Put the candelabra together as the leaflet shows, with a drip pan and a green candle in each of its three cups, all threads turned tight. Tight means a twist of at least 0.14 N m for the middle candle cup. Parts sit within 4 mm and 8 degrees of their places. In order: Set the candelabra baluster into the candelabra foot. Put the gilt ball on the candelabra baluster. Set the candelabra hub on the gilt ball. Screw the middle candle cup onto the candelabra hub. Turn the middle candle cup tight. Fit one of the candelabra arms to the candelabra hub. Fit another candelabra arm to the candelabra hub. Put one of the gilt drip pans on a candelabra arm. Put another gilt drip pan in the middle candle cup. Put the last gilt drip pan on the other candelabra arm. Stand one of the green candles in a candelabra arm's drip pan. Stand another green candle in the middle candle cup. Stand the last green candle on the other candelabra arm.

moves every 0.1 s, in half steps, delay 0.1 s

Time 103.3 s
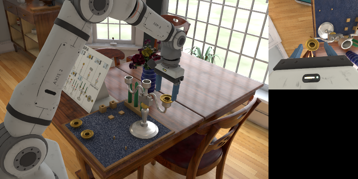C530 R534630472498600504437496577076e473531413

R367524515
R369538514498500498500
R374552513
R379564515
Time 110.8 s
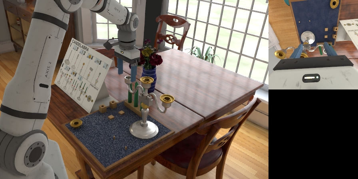C530 R494626496500600501436500577076e457528421

R382572508
R390584507
R397594505
R405602504
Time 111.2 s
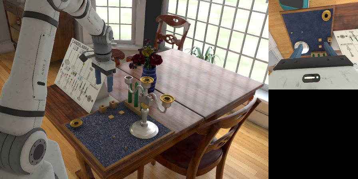C530 R471641497500600501437500577076e449528424

R412606505
R414610505
R418610506
R420608506
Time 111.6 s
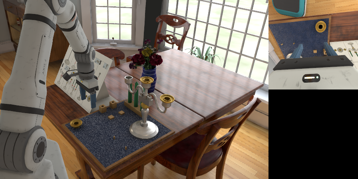C530 R453662498500600500437500577076e443534435

R430594504
R447570501
R468542501
R484522501
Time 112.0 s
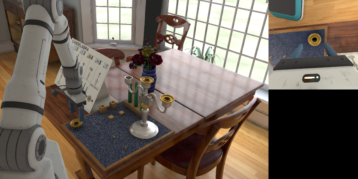C530 R440679499500600500437500577076e437543446

R492508501
hold
R500500500
R500500500
hold
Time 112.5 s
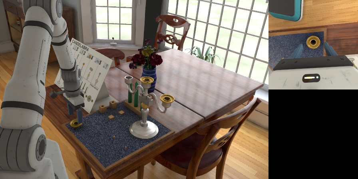C530 R439681499500600501437499577076e436545448

hold
R500520500
R500540500
R500548500
R500538500502500500460
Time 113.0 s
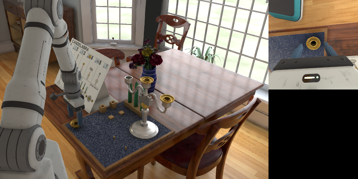C530 R439685499500600501437499577076e436547451

R500522500502500500460
R500510500500500500460
R500500500500500500460
R500498498500500500460
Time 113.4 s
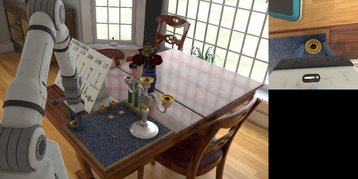C530 R439691499500600501437499577059e436551454

R500498500500500500490
R500494500500500500490
R502472502500500500490
R511442502
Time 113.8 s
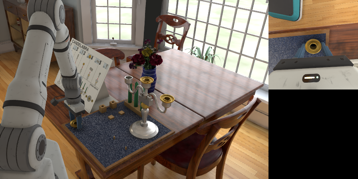C530 R439690499500600501437499577056e436551453

R532410509
R553392515
R567382521
R571382522
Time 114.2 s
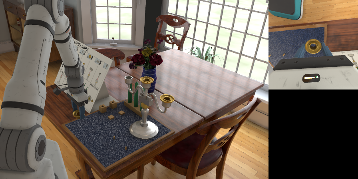C530 R444675501500600501437499577056e439542445

R571384524
R575386524
R582390527
R588396528
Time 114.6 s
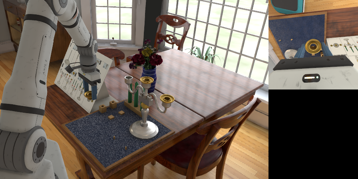C530 R459651506500600501436499577056e444534434

R597408532
R607422534
R616442537
R616460537
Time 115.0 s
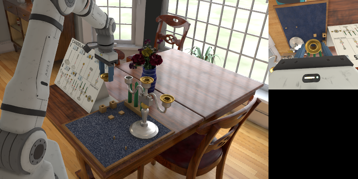C530 R478632512500600501436499577056e451533432

R594476531
R567486521
R536492510
R517494505
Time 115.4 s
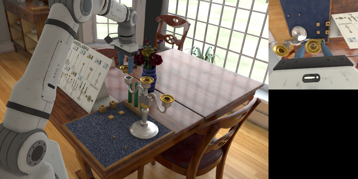C530 R497626518500600501436499577056e460540437

hold
hold
R500500500
hold
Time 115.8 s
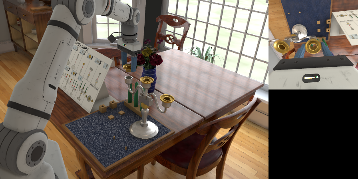C530 R499625519500600501436499577056e461541437

hold
R498522500498500498500
R498544500493500495500
R498550500
R500536500
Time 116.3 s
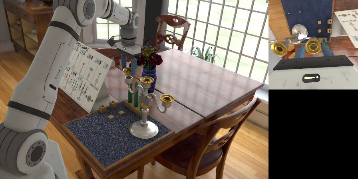C530 R499631519502600498436502577056e461542439

R499526496
R502524498
R500516500
hold
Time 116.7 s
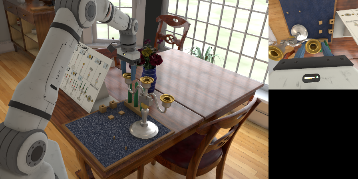C530 R499637519502600498436503577056e462544441

hold
hold
R500500500
R500500500500500500512
hold
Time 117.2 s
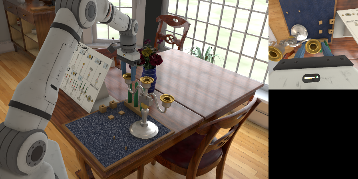C530 R499637519502600498436503577056e462544441

hold
hold
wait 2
R500486500
R502462502
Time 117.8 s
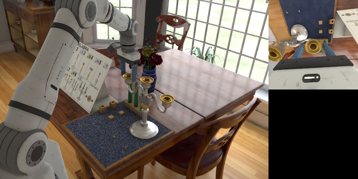C530 R499637519502600498436503577068e462544441

R525452514500500500468
R562464532502500502500
R584508542
R580558539503500504500
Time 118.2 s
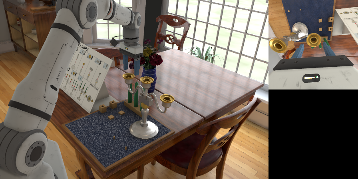C530 R504629521502600499436502577067e464546442

R553580525504500501500
R531570515
R515544507502500500500
R507524503
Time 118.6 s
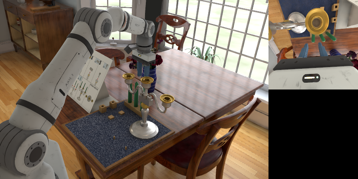C530 R516641527500600501436500577036e473558449

R502510502
R500502500
R500500500
hold
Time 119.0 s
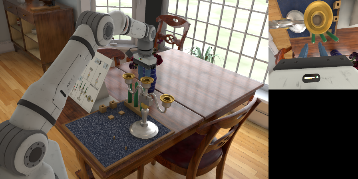C530 R517645528500600501436500577036e473560450

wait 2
R500530500
R500560500
R500576500
R500562500502500500464
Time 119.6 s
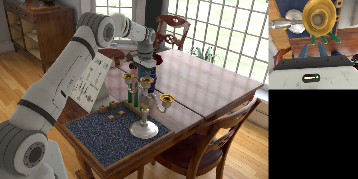C530 R517652528500600501436500577036e475564452

R500536498
hold
hold
hold
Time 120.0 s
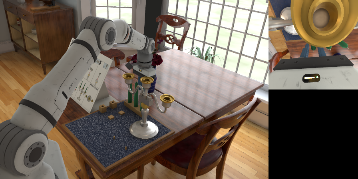C530 R517659528501600502436499577025e475565452

hold
R500494500
R500472500
R500442500
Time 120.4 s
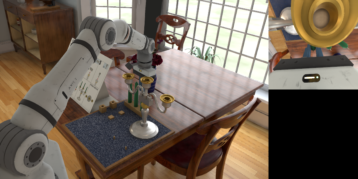C530 R517658528500600502436499577016e475564452

R507408493
R518384485
R529372479
R532372476
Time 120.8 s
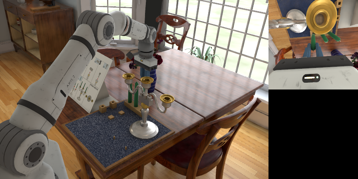C530 R519643527501600502436499577016e474559448

R534374474
R535374468
R535380453
R534388439
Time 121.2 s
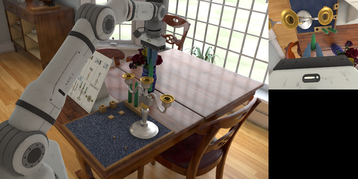C530 R526617521500600502436499577016e475553442

R533406419
R531424399
R526452382
R521472373498500500500
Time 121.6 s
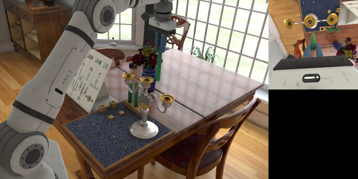C530 R532598506501600502436499577016e475543431

R519490371
R516496378
R512500403
R507498432
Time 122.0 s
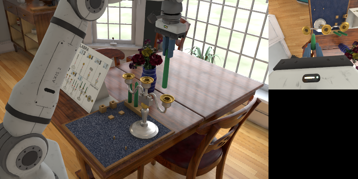C530 R537595481500600502436499577016e471530415

R504500465
R503500483
R501500494
hold
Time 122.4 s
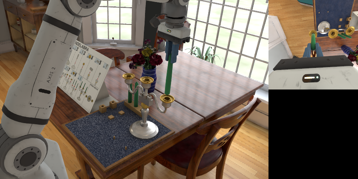C530 R538595471501600501436499577016e469527409

hold
R505514495503500504500
R509528492507500505500
R507534493505500505500
R502528498502500502500
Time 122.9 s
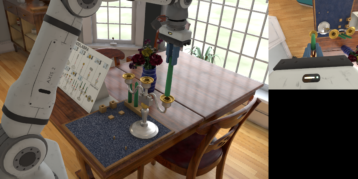C530 R539597470499600503436497577016e470527408

R498528500
R498532500
R500534500
R498530500
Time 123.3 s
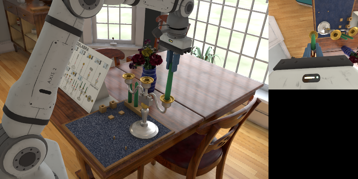C530 R539603470498600504436496577016e471528409

R498516500
hold
R500500500
hold
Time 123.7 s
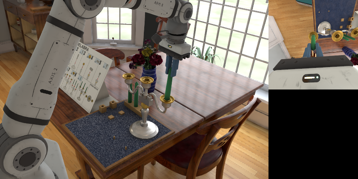C530 R539608470498600504436496577016e471528409

hold
hold
R500500500500500500514
hold
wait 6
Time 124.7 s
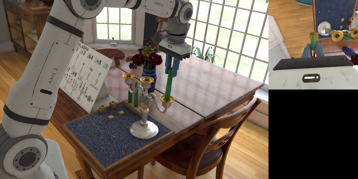C530 R539608470498600504436496577026e471528409

R500484500
R502460498
R494444515500500500506
R479448546
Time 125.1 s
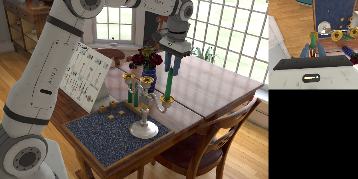C530 R539604470498600504436496577030e471528409

R465472581
R455502603
R452526610498500498500
R450542612
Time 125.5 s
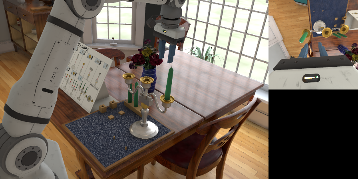C530 R533598484498600504436496577036e470530415

R452556610
R457566603
R459576594
R461584590500500498500
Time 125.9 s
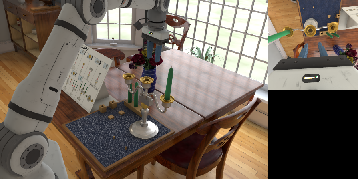C530 R522610508499600502436497577036e471541432

R462592584
R465594581
R466596577
R468594576500500498500
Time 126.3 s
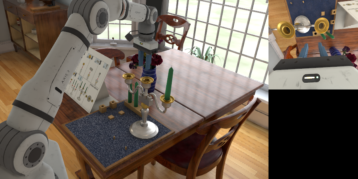C530 R516626523499600502436498577036e471550443

R472580564
R478558548
R487534529
R494518513
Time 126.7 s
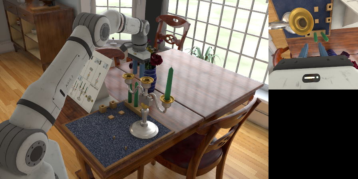C530 R510642536500600501436500577036e470563454

R499508506
hold
hold
hold
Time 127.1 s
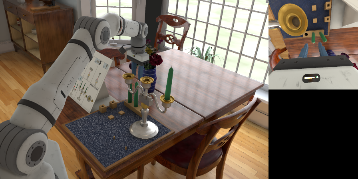C530 R509645538500600501436499577036e470566455

hold
R500530500
R498560500
R498576498
R500562500500500500464
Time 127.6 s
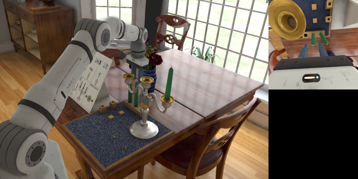C530 R509652538500600501436499577036e471568456

R500536500
hold
hold
hold
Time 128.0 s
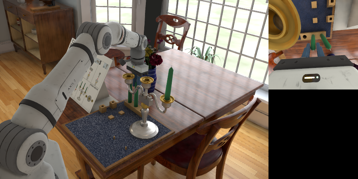C530 R509659538500600501436499577018e471571458

hold
R500494498
R500472498
R498444498
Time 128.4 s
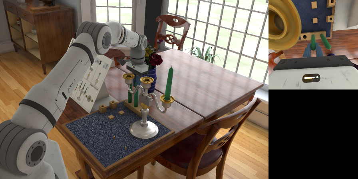C530 R509658538500600501436499577016e471571457

R491412497
R481388497
R473376495
R466374492
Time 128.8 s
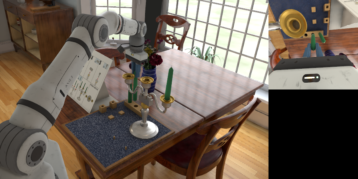C530 R507640537500600502436499577016e469564454

R462374490
R462374492
R466374490
R469376485
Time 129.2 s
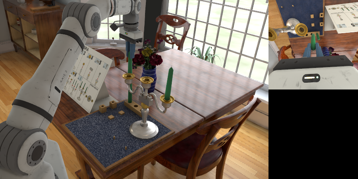C530 R500615535500600502436499577016e464554449

R477376471
R489382457
R513400435
R534426415
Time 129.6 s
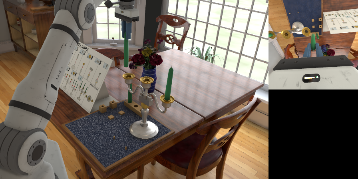C530 R496591529500600502436499577016e460546444

R556462399
R567490395
R574508398
R571512405
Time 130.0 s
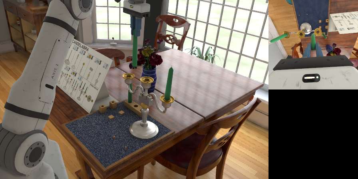C530 R509585507500600502436499577016e462533426

R556510423
R538508449
R520504474
R510502488
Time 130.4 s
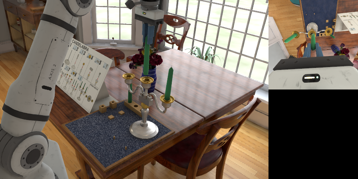C530 R518587496500600502436499577016e463530420

hold
R500500498
hold
hold
R500514500
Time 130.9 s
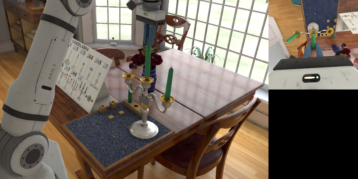C530 R518587495500600501436499577016e464529419

R500530500
R500534500
R500528500
R500526500
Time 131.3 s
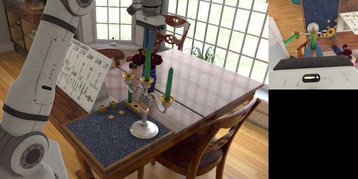C530 R518592495500600501436499577016e464529419

R500532498
R500532500
R500528500
R500516500
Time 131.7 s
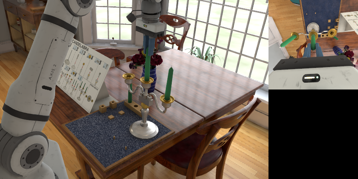C530 R519598495500600501436499577016e464530419

hold
hold
R500500498500500500514
hold
hold
